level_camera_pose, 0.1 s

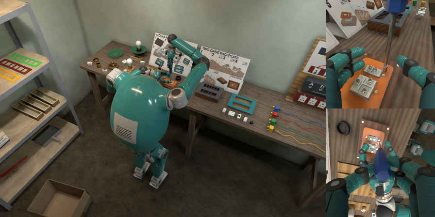R 56 1111 1494, -3 100 -1, -20 -1 -98, 12, tips 0 -15 145, 12 17 146, -12 11 146. L 54 1257 1504, 94 33 -11, -12 1 -99, 50, tips 0 34 145, 12 -33 147, -12 -33 146. Base. Camera 2171, 0 73 68, 100 0 0
R514778623497600499480499402012t500500500i500500500m500500500 L513814626594533489488501401050t500500500i500500500m500500500 B500500500

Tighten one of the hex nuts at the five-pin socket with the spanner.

R514778623497600499525500403000t500517492i500482492m500490496 L514814626594533489488501401050
